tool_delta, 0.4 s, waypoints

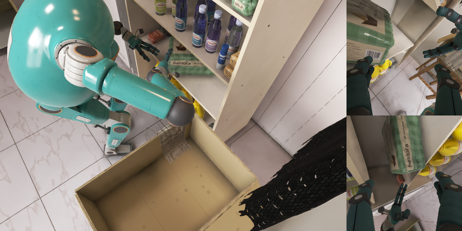R -10 873 807, 23 53 81, -14 85 -51, 126, tips 0 -75 146, 12 74 147, -12 74 147. L -102 921 918, 80 39 -46, -25 -47 -84, 126, tips 0 75 145, 12 -74 147, -12 -74 147. Camera 1083, 1 86 50, 100 -2 0

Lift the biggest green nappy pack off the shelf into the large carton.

R446506607471545484500t500500500i500500500m500500500 L526377469515516478500
